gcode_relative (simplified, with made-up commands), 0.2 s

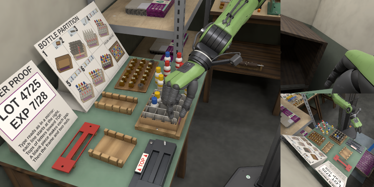R 433 -284 196, 40 12 -91, 89 -28 35, 11, tips 15 28 125, 15 66 125, 6 43 74, -10 40 66. Base. Camera 871 25 688, -55 -56 -62, -68 73 -5

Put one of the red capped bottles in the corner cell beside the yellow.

G91 G1 X0.0 Y0.0 Z0.0 A0.0 B0.0 C0.0 S11.7
M100 (base) -0.1 0.0 -0.1
